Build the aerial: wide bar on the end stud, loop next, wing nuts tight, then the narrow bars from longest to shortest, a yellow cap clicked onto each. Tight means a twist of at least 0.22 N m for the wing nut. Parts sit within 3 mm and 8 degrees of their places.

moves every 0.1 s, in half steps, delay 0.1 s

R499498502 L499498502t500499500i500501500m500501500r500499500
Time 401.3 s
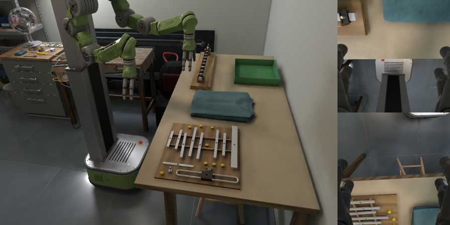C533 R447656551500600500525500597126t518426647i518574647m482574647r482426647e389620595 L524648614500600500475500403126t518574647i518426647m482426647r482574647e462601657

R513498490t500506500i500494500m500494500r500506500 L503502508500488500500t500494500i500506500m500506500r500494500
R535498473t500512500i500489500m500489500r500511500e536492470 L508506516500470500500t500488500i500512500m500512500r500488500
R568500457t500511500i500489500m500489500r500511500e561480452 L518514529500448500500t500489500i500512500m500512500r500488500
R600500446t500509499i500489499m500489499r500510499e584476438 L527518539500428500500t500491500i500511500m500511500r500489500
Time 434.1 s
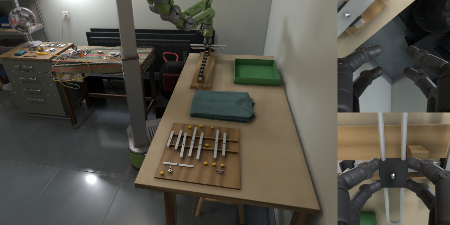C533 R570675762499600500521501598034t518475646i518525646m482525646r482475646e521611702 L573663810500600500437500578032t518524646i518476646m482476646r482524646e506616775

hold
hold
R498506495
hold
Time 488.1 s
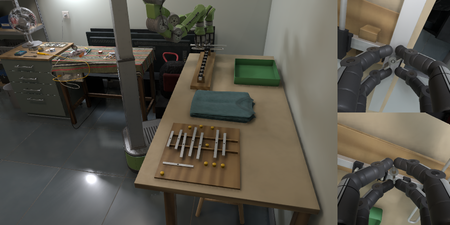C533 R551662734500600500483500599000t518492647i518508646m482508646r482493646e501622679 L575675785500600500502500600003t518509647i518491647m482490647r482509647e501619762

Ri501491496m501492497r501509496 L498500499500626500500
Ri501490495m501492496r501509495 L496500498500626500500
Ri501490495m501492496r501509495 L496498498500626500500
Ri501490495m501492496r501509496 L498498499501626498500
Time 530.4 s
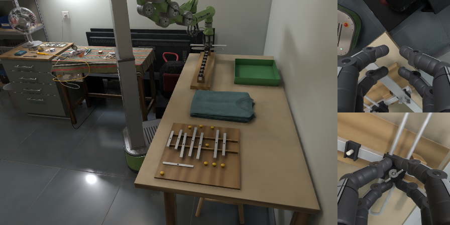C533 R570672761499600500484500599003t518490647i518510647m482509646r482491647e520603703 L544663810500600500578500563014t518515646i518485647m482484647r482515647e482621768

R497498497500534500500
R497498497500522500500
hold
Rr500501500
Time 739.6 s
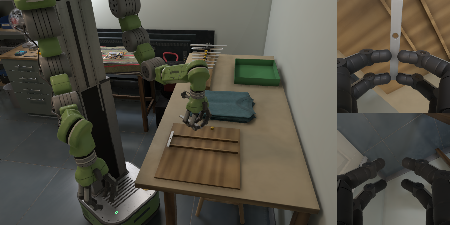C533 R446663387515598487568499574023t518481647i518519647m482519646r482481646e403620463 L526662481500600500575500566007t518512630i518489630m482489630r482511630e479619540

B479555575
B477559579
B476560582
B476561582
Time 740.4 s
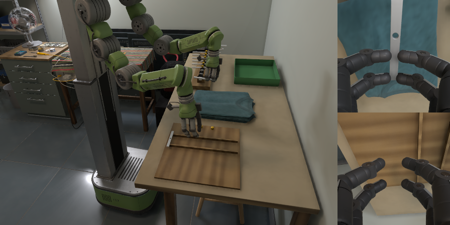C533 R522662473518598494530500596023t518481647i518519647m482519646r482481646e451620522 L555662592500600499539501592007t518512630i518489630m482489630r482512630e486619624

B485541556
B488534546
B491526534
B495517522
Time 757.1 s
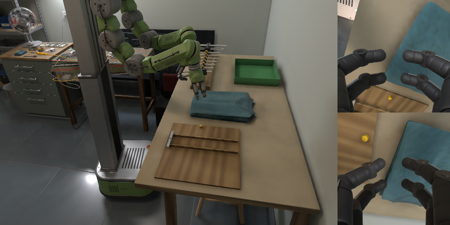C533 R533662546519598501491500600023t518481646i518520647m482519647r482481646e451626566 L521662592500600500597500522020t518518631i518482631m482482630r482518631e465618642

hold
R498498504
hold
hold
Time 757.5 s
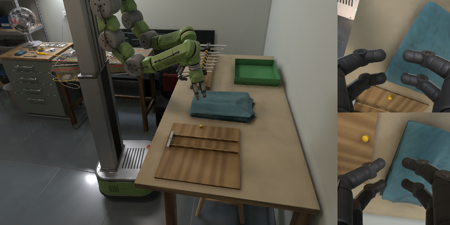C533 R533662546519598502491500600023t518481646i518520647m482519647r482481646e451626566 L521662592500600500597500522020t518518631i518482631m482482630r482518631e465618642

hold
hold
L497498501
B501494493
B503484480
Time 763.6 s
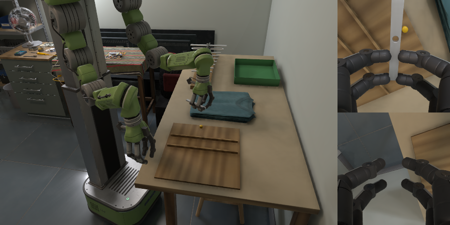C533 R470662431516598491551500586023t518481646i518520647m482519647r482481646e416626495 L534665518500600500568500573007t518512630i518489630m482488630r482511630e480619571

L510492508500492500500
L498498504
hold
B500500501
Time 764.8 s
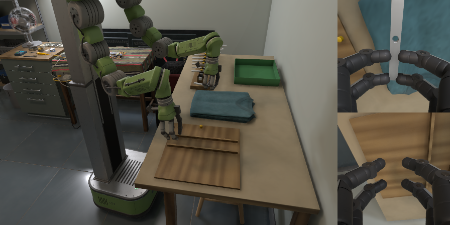C533 R502662469518598494533500594023t518481646i518520647m482519647r482481646e435627521 L551663570500600500544500590007t518512630i518489630m482488630r482511630e486618609

B486551569
B488545560
R498500495 B490536549
B493525533
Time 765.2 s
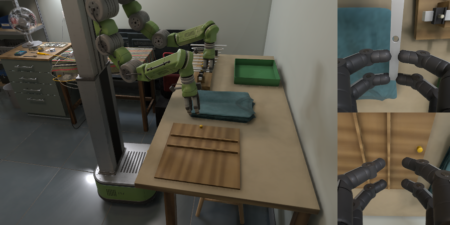C533 R525662513518598497514500599023t518481646i518520647m482519647r482481646e450627550 L553662621500600500526500597007t518512630i518489630m482488630r482511630e482618646

B497513517
hold
hold
hold
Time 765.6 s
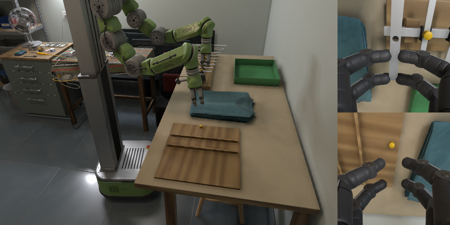C533 R530661528519598498508501600023t518481646i518520647m482519647r482481646e453626560 L551662638500600499520500598007t518512630i518489630m482488630r482511630e479617658

hold
hold
hold
hold
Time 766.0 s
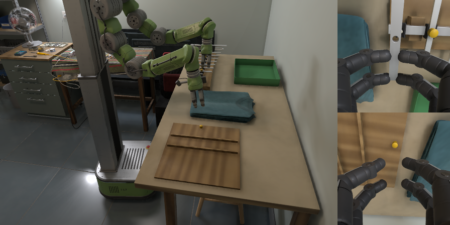C533 R530662526519598499508500600023t518481646i518520647m482519647r482481646e453626559 L552662636500600500520500598007t518512630i518489630m482488630r482511630e479618658

hold
hold
R507528499
R515560500
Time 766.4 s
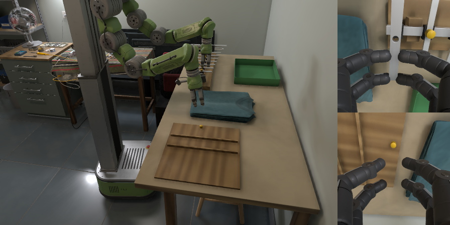C533 R530662526519598498508500600023t518481646i518520647m482519647r482481646e453626559 L552662637500600500520500598007t518512630i518489630m482488630r482511630e479618658

R525592502
R530610502
R525614502
R519602501
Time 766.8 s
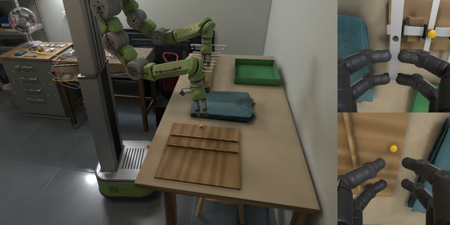C533 R535679526518598499508500600023t518481646i518520647m482519647r482481646e454629559 L552662636500600500520500598007t518512630i518489630m482488630r482511630e479618658

R508574501
R501546503
R497520503
hold
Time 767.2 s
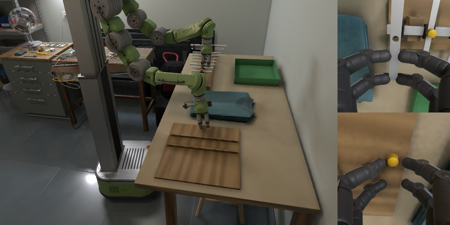C533 R538696526518598499508500600023t518481646i518520647m482519647r482481646e456630559 L552662636500600500520500598007t518512630i518489630m482488630r482511630e479618658

hold
hold
R500500500t500502500i500498500m500497500r500502500 L501524503
Rt500505500i500496500m500495500r500504500 L504548502
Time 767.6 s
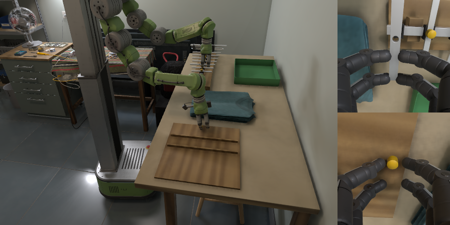C533 R538697526519598499508500600022t518481646i518519646m482519647r482481646e456630559 L551662636500600500520500598007t518512630i518489630m482488630r482511630e479618658

R500500500m500495500 L506558502t500495498i500509496m500510495r500490495
Rt500505500i500496500m500495500r500504500 L506550502r500491495
R499500502t500505500i500496500m500494500r500505500 L502530501
Rt500502500i500499500 L497508501m500509495
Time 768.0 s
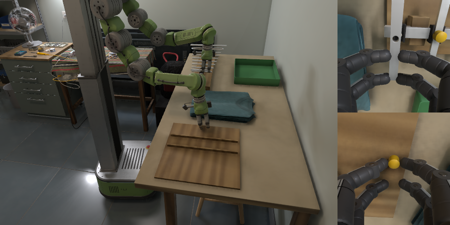C533 R538697526519598498508500600015t518485646i518516646m482514647r482485646e456630559 L553673637500600500520500598007t518512630i518489630m482488630r482511630e479619658

Rt500499500i500501500m500494500r500505500
Rm500494500r500505500 L499494502
Rm500494500r500505500
R497496501r500505500 L499496502
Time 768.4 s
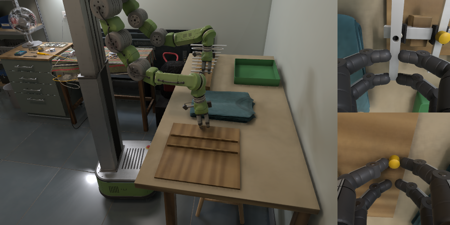C533 R538696526519598498508500600014t518486647i518516646m482509647r482489646e456630559 L553674636500600500520500598007t518512630i518489630m482488630r482511630e479619658

R498472504m500498499r500503500
R499446513t500505498i500493498m500492496r500506497
R503434551501502498500t500510496i500487495m500486492r500512493
R502438594500506500500t500512495i500483493m500482491r500516491
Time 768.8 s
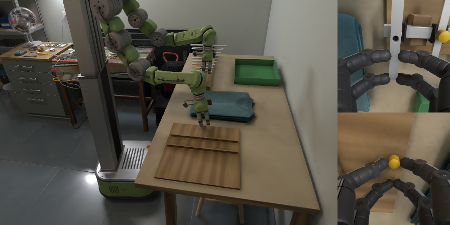C533 R538691527519598498508500600014t518486646i518516646m482505647r482492647e455630560 L553674636500600500520500598007t518512630i518489630m482488629r482511630e479619658

R504444621500506500500
R506450630500506500500
R508454631501506503500i500485494m500484492
R508452631501506503500
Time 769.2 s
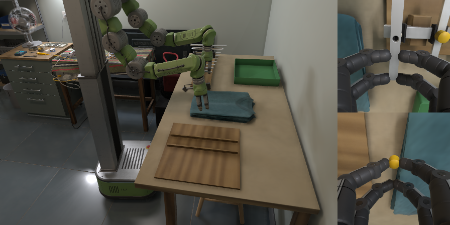C533 R539681545520598497511500599011t518488646i518514646m482504646r482493646e452631567 L553673637500600500520500598007t518512630i518489630m482488629r482511630e479619658

R506452630502506501500
R505452630502508501500
R505452628502506501500
R506454622502506501500
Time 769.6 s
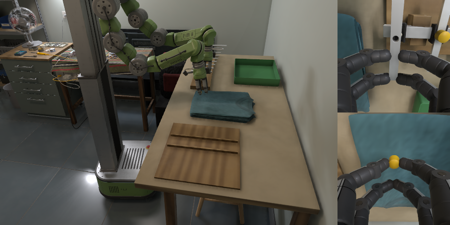C533 R541671575519598496517501599011t518488646i518514646m482504646r482493646e454629575 L553674637500600500520500598007t518512630i518489630m482488629r482511630e479619658

R505464597 L497498501
R501474570502504501500t500509497i500487495m500486493r500514494
R500486537t500510496i500485494m500484492r500515493
Rt500507498i500490497m500489495r500511496
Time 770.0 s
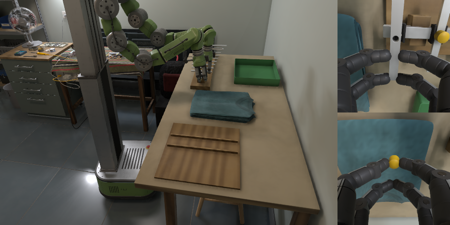C533 R542663595518598496520500598011t518488646i518514646m482504646r482493646e459626582 L553673637500600500520500598007t518512630i518489630m482488629r482511630e479619658

R498498499t500504498i500494498m500493497r500507497
hold
Rr500507497
hold
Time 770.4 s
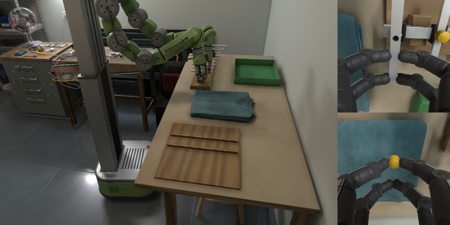C533 R542662597518598496521500598012t518487646i518515646m482504646r482493646e459626582 L553673637500600500520500598007t518512630i518489630m482488629r482511630e479619658

L498508504
L502524510501498503500
L502534512500498504500
L502532505
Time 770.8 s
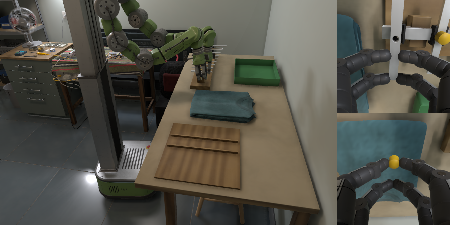C533 R542662597518598496521500598012t518487646i518515646m482504646r482492646e460626582 L553676637499600500519500598007t518512630i518489630m482488629r482511630e479619658

L499524502
L497514501
L497504503
L497502501
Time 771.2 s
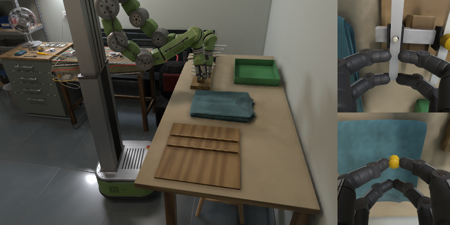C533 R542663597518598496521500598012t518487646i518515646m482504646r482492646e459626582 L554681638498600500519500598007t518512630i518489630m482488629r482511630e480619658

hold
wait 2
L497498501t500498498i500505497m500504498r500496498
L497496501t500500501i500501500m500501500r500499500
Lt500501500i500499500m500499500r500501500
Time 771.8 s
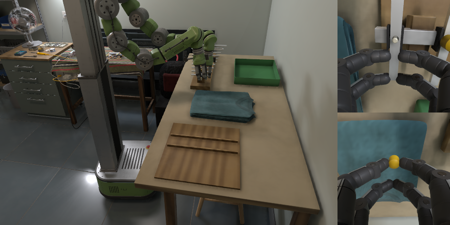C533 R542662597518598496521500598012t518487646i518515646m482504646r482492646e460626582 L554682638498600500519500598007t518512630i518489630m482488630r482511630e480619658

L499490502t500502500i500499500m500499500r500501500
L498466506t500502499i500498499m500498499r500502499
L495442517t500503499i500498499m500497499r500502499
L490442561t500504500i500496500m500496500r500504500
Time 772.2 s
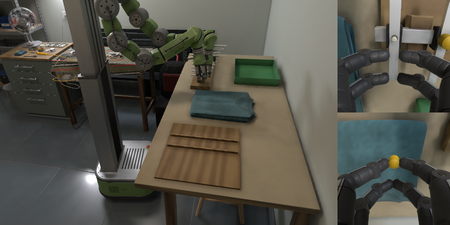C533 R542663597518598496521500598012t518487646i518515646m482504646r482492646e460626582 L554679639498600500519500598012t518514630i518487631m482486630r482513630e480619659

R498500506 L486456607i500496500
R502502531 L483466636m500498501r500503501
R508506564498500499500 L482468642
R513512599 L482470642
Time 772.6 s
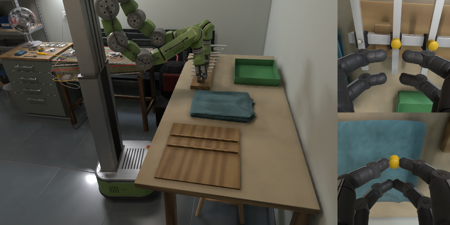C533 R542663598518598497521500598012t518487646i518515646m482504646r482492646e460625583 L552670653499600500519500598019t518518630i518483630m482483630r482516630e477621666

R518518624i500493497m500492496 L483472634r500501500
R517518635t500506498i500491497m500490495r500510496 L485478609
R516516632t500508497i500489496m500488494r500511495 L487484577
R514512608t500509497i500488496m500487494r500513494 L492490540
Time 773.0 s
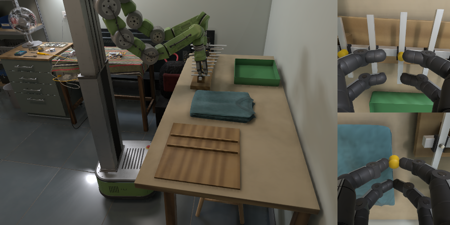C533 R546666623518598495521501598012t518487646i518515646m482504646r482493646e467621594 L549664683499600499519501598020t518518630i518482630m482482630r482518630e475620677

R508508575t500510496i500486494m500485492r500514493
R502504538t500510496i500484494m500484492r500516492
L497498497
Rt500508497i500487495m500486493r500513494
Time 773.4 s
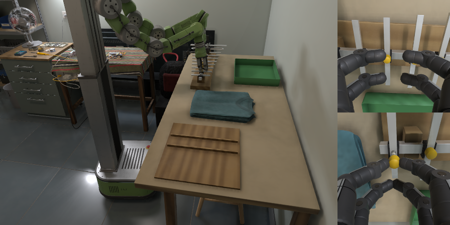C533 R549669640518598495521501598011t518488646i518515646m482504646r482493646e471616603 L548663689498600500519500598020t518518630i518482630m482482630r482518630e475620679

R499498497t500505498i500492497m500491496r500508496 L496498498
Rt500504498i500494498m500493497r500507497
hold
hold
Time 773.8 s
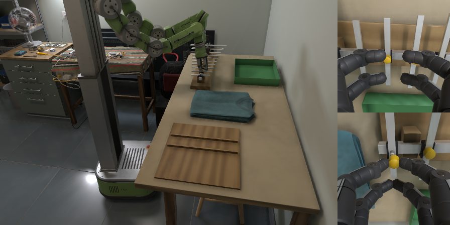C533 R549669640518598496521500598012t518487646i518514646m482504646r482492646e471616603 L548663689498600500519500598020t518518630i518482630m482482630r482518630e475620679

R497498497
R496498494
hold
L497498497
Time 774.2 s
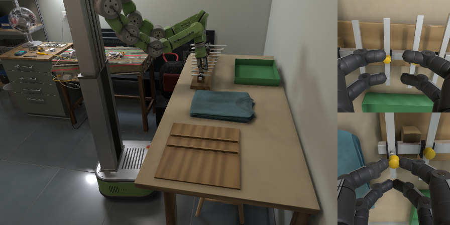C533 R549669640518598496521500598012t518487646i518515646m482504646r482492646e471616602 L548663689498600500519500598020t518518630i518482630m482482630r482518630e475620679

L497498497
hold
R498504499
R497512497
